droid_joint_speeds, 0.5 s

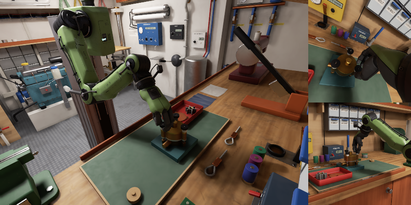R joints 27 18 99 -93 33, 593 -310 1023, 4 5 -100, 82 -58 1, 28, tips 15 25 124, 24 68 125, 6 68 125, -10 40 65. Torso joints 802. Camera 772 -700 1347, -41 77 -48, 90 44 -6

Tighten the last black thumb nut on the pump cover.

[0.00, -0.07, 0.02, 0.11, -1.12, 0.70, 0.000, 0.000, 0.000, 0.000, 0.000, 0.000, 0.000, 0.000, 0.000, 0.000, 0.000, 0.000, 0.000]
